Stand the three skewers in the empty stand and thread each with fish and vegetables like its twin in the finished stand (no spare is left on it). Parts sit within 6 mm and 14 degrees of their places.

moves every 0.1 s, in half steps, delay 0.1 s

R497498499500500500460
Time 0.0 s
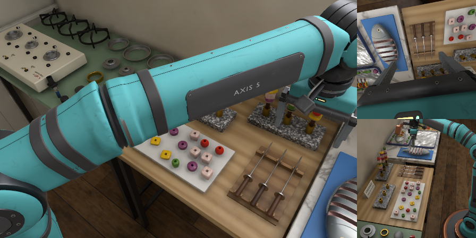C547 R564618344500600500416500554110

R491514504498500501460
R482540513495502503460
R468578525490504507460
R455612536485506510460
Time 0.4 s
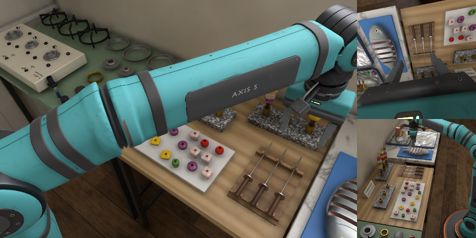C547 R563622345499600498416500554060

R447634542481508512472
R443644546479508513500
R444646544482508513500
R445646543482506513500
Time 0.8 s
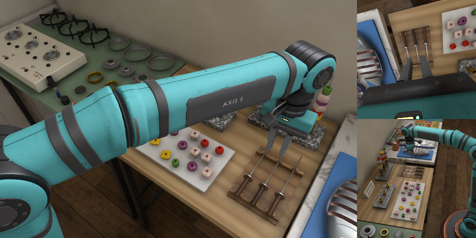C547 R554647353491599487419501558022

R458628532487506511500
R472602521492504506500
R485564510
R493530504
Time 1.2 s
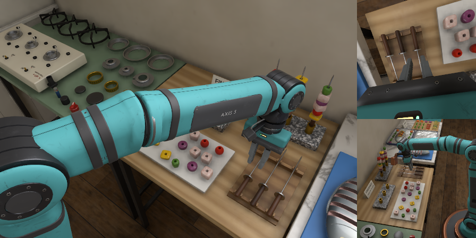C547 R547669358485597479421500561022

hold
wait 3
R497496499
R497494499
hold
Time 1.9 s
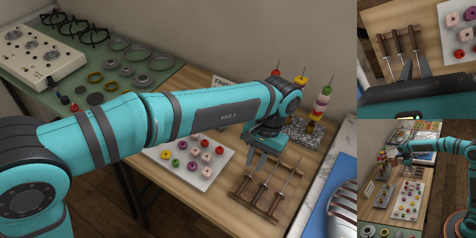C547 R547672359485597480421500561022

hold
R497496499
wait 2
R497520499
R498544501
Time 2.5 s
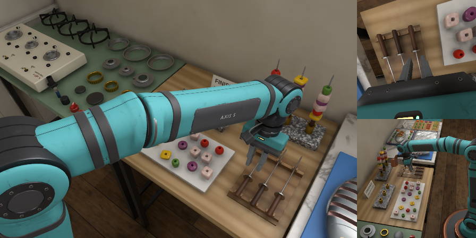C547 R547671358485597480421500561022

R498558501
R498552501500500500495
R497534499
hold
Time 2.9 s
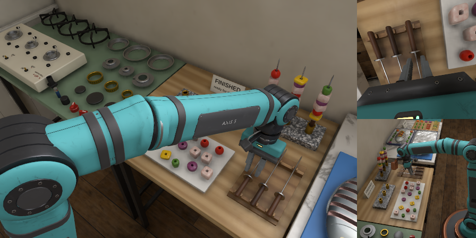C547 R547680359484597479421500561022

R497504499
hold
R498498501500500500495
hold
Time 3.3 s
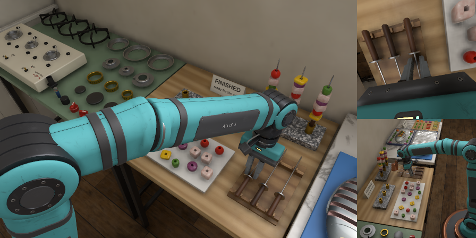C547 R547682359484597480421500561017

R498496501500500500497
R497496499
R497496499500500500497
hold
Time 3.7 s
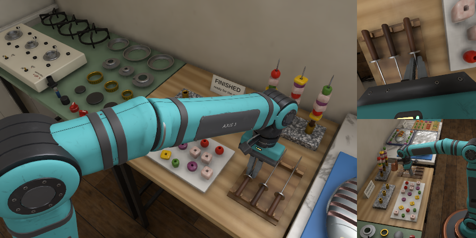C547 R547682359484597480421500561007

hold
R496470502
R493442508503502496497
R475418539517510485500
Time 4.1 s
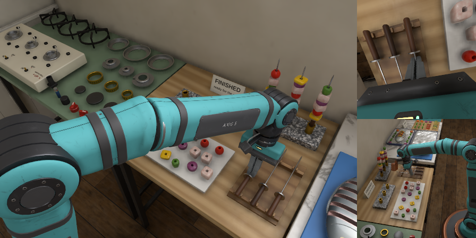C547 R547680359484597480421500561003

R457416575531520473500
R438422609543528461504
R430434629547532452500
R425444636549534446500
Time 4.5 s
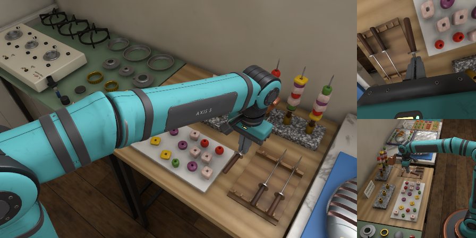C547 R539666373500600499429501571003

R426446638547536443500
R428448630543534443500
R432452623539532445500
R436456614534528447500
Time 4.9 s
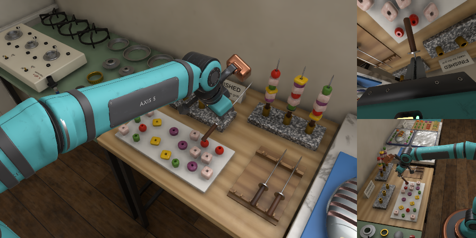C547 R527657396536591521447502585003

R440458608530526447500
R441458606526526449500
R441458606521526449500
R441456606520528445500
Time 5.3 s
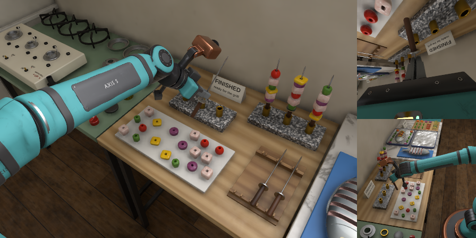C547 R516649416567570526463501593003

R441456610518528442500
R438458614516530438500
R444476602513526446500
R460508572509518460500
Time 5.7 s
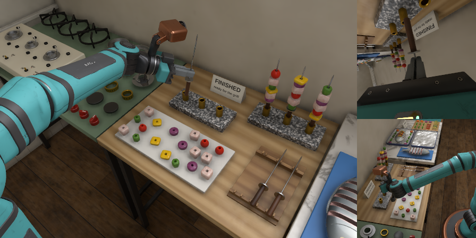C547 R505642436590539518480501598003

R479528535504510478500
R495524507
R499510498
hold
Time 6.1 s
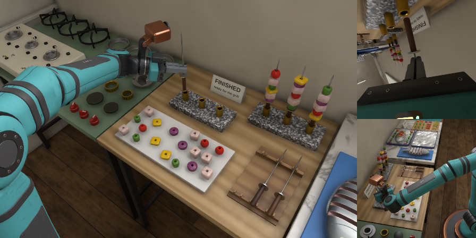C547 R501646443596525513486500599003

hold
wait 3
R504498496
hold
hold
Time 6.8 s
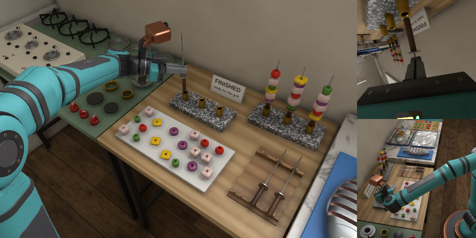C547 R501646443596526513486500599003

hold
hold
R501508497
R501520497
R501530497500502500500
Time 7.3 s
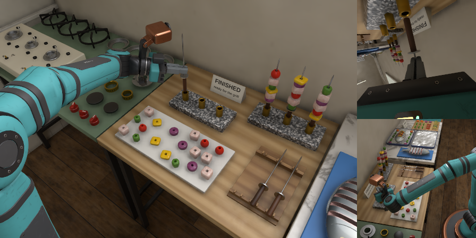C547 R501647443596526513486500599003

R501534497
R499538498
R499540498
R499528498
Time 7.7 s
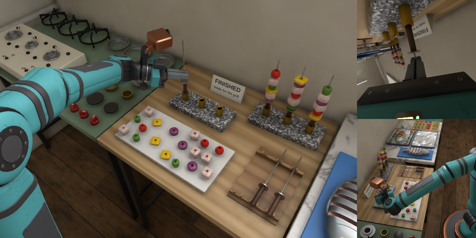C547 R502653443596526512487500599003

hold
R501500497
hold
hold
R501498497500500500523
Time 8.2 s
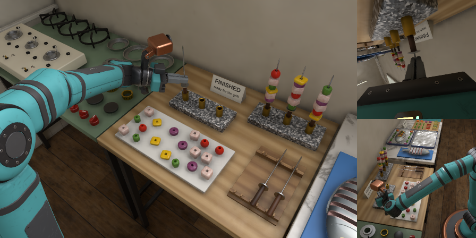C547 R501657443596526512487500599003

hold
hold
hold
R487492496
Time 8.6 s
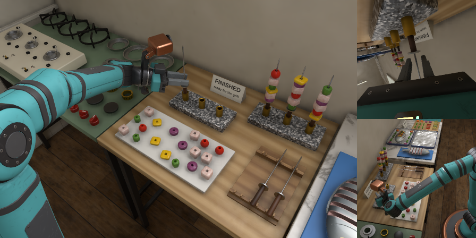C547 R502657443596526512487500599026

R462482492
R454476471498494510500
R473478437496486527500
R514488403493478544500
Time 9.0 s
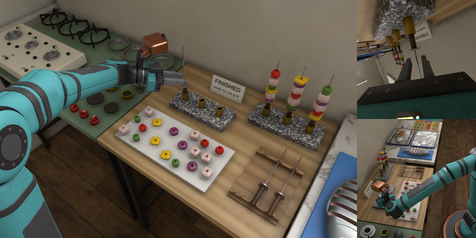C547 R497655441595527513486500599026

R552502385488474553500
R573510386487472554496
R574514394486474552500
R571510400486476547500
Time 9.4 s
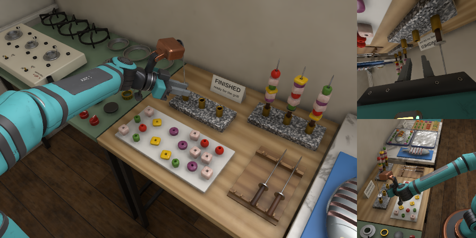C547 R503655423581554523472501596022

R568510403482476545500
R569510405481476543500
R569510405479476544500
R571512400478476545500
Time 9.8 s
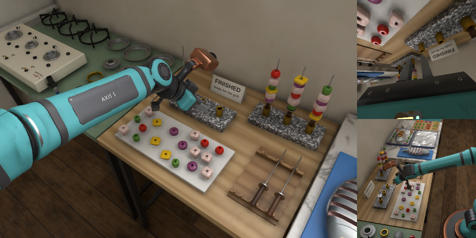C547 R516657406558577526457501591022

R575514391472472547500
R582516383469470549500
R589516378464468549500
R590516372460468549500
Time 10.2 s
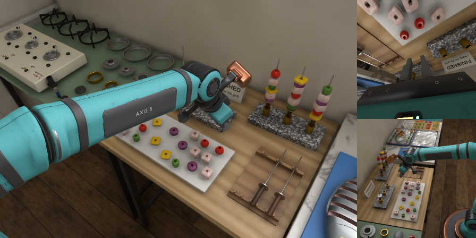C547 R530660387529594520443500582022

R591516369457468548500
R589518373453470546500
R585520379453472541500
R565530407463478529500
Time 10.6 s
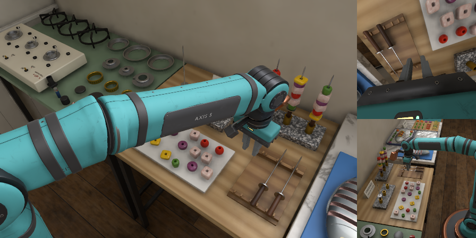C547 R547663364498600499428499569022

R539542440476486519500
R513538473486492507500
R502522490
hold
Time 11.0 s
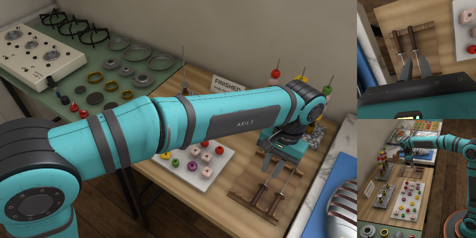C547 R556670351484597481421499561022

hold
R498498501500500500500
hold
R498504501
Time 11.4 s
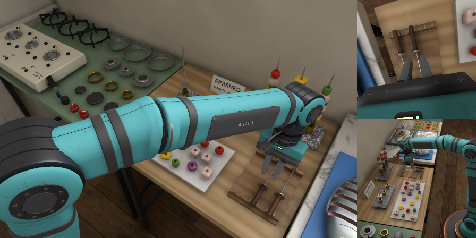C547 R556671351484597479421500561022

R498524501
R499546503
R498556501
R498550501500500500495
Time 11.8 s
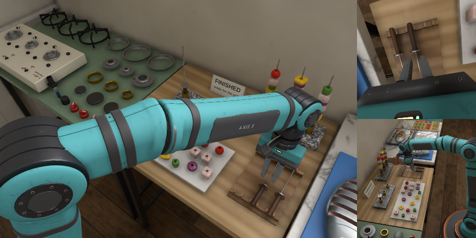C547 R557677351484597479421500561022

R497530499
R497514499500500500495
R497502499
R497498499500500500496
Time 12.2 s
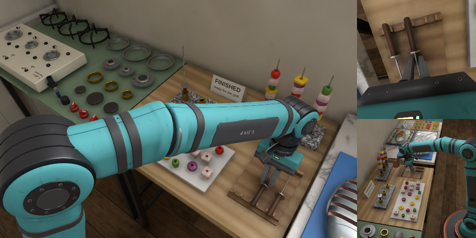C547 R557682351484597479421500561013

hold
R497496499500500500497
hold
R497498499499500498497
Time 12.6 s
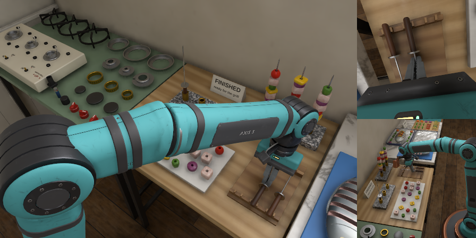C547 R556682351484596479421500561003

hold
hold
R498496501500500500504
R498488501
